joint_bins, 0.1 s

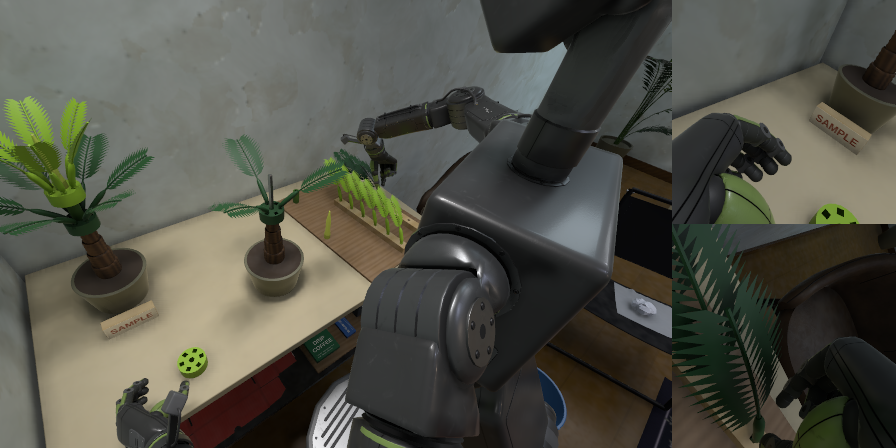R joints 80 56 -111 70 73 -84 102, 436 -493 98, -33 19 -93, 1 -98 -20, 13, tips 15 27 124, 15 67 126, 7 43 74, -10 40 66, -21 39 60. L joints -36 53 2 105 -3 -5 119, 393 374 87, 52 -62 -58, -77 -64 0, 58, tips 15 -11 124, 21 -83 126, 4 -83 125, -13 -84 122, -28 -85 109. Torso joints 448. Base. Camera 28 416 745, 40 -64 -66, -80 -60 9

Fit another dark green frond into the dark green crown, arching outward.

125 128 128 128 127 130 130 34 128 128 128 128 128 128 128 128 128 128 128 128 128 128 128 128 128 128 128 128 128 128 154 128 128 128 128 128 128 128 128 128 128 128 128 128 128 128 128 128 128 128
